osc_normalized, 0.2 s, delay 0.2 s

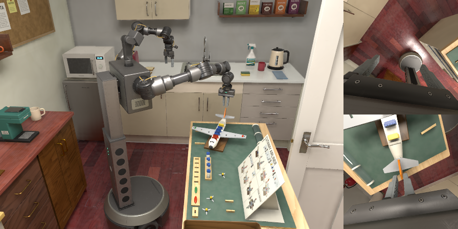R 675 -268 214, 0 0 -100, -64 77 0, 15. L 524 355 384, 0 0 -100, 0 -100 0, 110. Base. Camera -481 -1707 1080, 39 80 -46, 89 -45 -2

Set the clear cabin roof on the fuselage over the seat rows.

[0.000, 0.000, 0.000, 0.000, 0.000, 0.000, 0.72, 0.000, 0.000, 0.000, 0.000, 0.000, 0.000, -1.00, 0.000, 0.000, 0.000]
